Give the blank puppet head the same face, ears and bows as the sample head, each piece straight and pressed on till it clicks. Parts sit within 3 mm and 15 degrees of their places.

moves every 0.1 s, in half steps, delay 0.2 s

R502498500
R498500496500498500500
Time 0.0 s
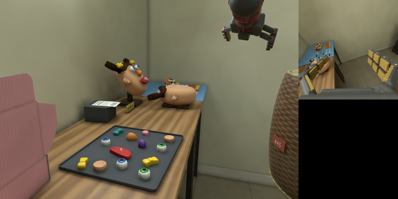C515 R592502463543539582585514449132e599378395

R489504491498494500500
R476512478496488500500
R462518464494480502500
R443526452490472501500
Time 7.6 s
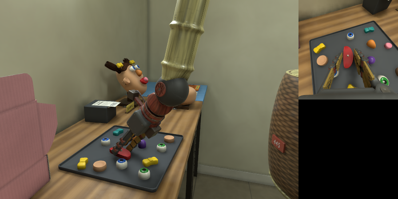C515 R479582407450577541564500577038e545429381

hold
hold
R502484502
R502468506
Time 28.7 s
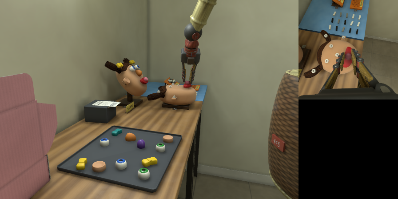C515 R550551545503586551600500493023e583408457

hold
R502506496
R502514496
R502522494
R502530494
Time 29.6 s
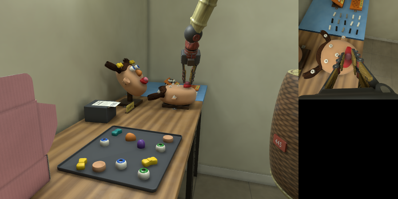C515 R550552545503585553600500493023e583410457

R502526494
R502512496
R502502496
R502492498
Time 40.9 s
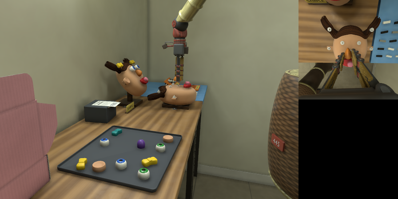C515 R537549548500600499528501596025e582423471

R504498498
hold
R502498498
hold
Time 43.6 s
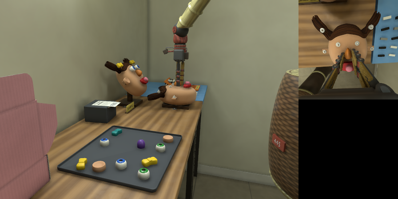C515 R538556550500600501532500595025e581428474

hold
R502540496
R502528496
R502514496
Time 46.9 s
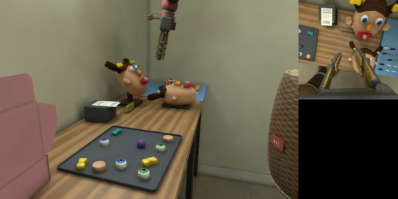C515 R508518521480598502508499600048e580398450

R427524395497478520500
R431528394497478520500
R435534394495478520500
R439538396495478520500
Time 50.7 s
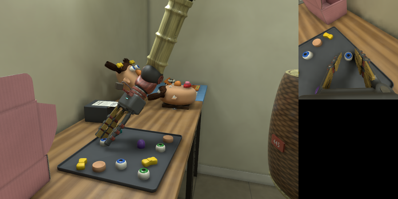C515 R461582426442573464447500585048e546439429

R502496498
hold
hold
hold
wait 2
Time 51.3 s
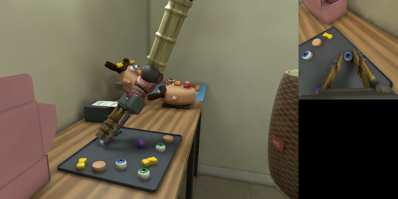C515 R461582426442573464447500585031e546439429

R502496498
hold
hold
R502480498
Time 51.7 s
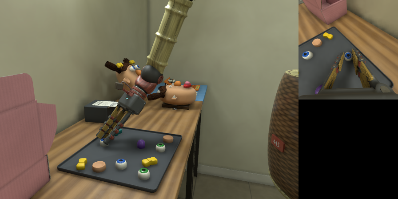C515 R461582426442573464447500585030e546439429

R506464502
R521448517500506500500
R544442533500512500500
R568440556500518500500
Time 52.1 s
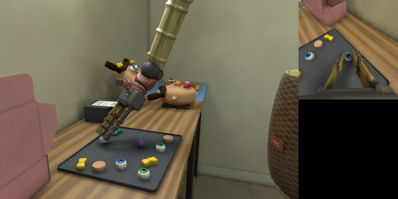C515 R462578427442573464448500585030e547436429

R585446573500524500500
R590452582498528500500
R588456588500530500500
R584460593500530498500
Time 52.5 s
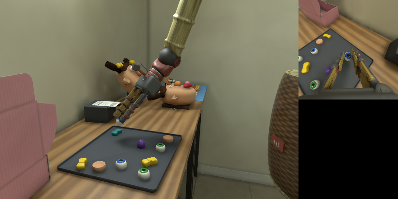C515 R477566441437573474462500592030e559423432

R580462595500530498500
R579466597500530500500
R577466601500532500500
R573466605500532498500
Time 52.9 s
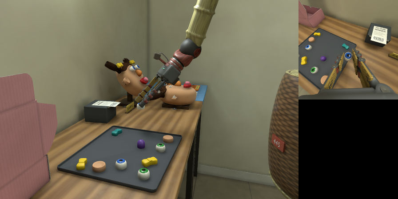C515 R494558461433573488483500599030e573414437

R569466610502532498500
R566470612502532498500
R562472614502532500500
R558472618500532500500
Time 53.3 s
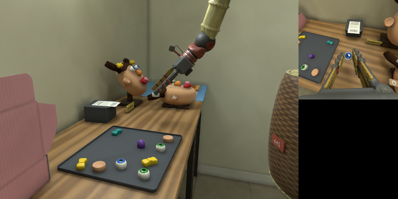C515 R509551484432573504506501600030e585408442

R554474621500532500500
R550476623502534500500
R546480623502534498500
R542480625502532498500
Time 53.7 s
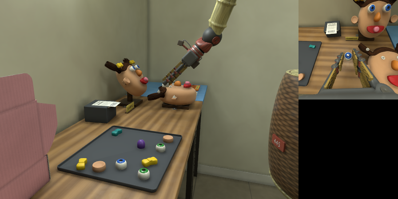C515 R521546510434573519529501596030e594406448

R537484628502532500500
R532490624502532500500
R528496618502530500500
R523504601502526500500
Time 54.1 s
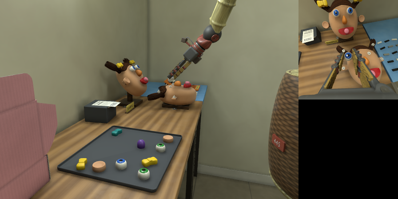C515 R530543540442573535553501585030e597409458

R515514579502520500500
R507518548502512500500
R504518524502508500500
R502510506
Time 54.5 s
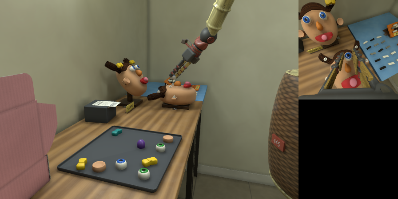C515 R533546557447573543564501577030e597414464

hold
R502494498
hold
hold
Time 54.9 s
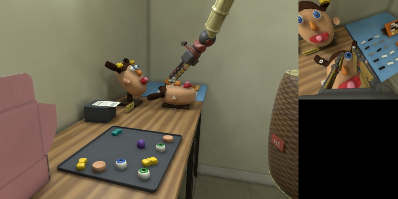C515 R533548559448573545566500575030e597418465

hold
hold
hold
hold
R504502498
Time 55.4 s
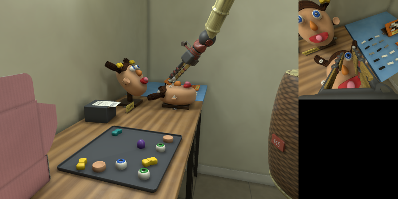C515 R533548559449573545566500575030e597418465

R504508500
R504510498
R504508498
R504508498
R502506498
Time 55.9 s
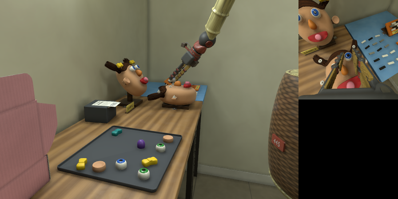C515 R533550560448573545566500576030e596419466

R502506498
R502506496
R502506496
R502508498
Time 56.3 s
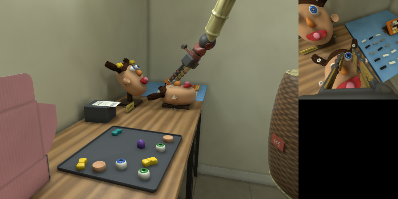C515 R533552560448573545566500575030e596421466

hold
hold
hold
R502508496
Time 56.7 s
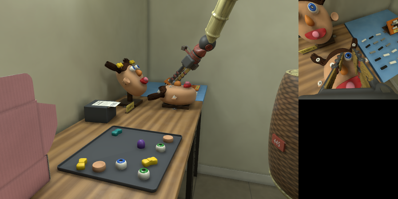C515 R534554560448573545566500575030e596422467

R504516496
R504524494
R506534494
R506540494
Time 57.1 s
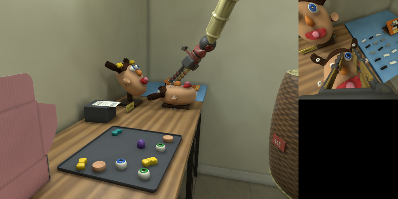C515 R534554560448572546566500576030e596424467

R504544494
hold
R504542494
R504530496
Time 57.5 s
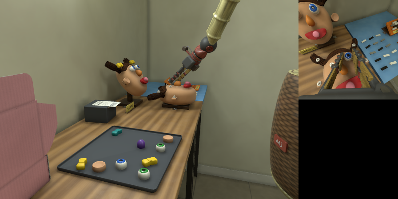C515 R534554559447571546565500576029e596425467

R502514496
R502502496
R500494498
R502492498
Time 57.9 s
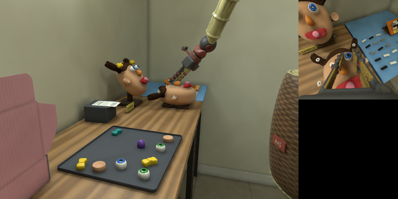C515 R534554560448572545565500576030e596424467

hold
hold
R502494498500500500510
R502496498
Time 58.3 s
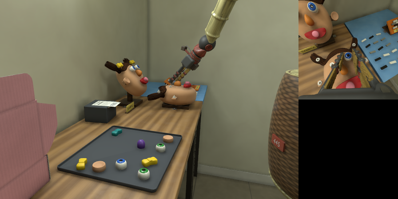C515 R534554560449573545566500576030e596422467

hold
hold
hold
hold
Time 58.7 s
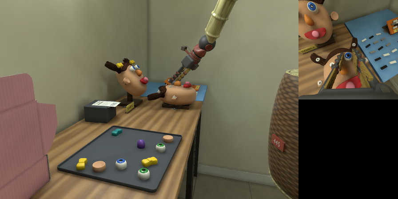C515 R534554560449573544565500576030e596422467

R502498496
hold
hold
hold
R502484498
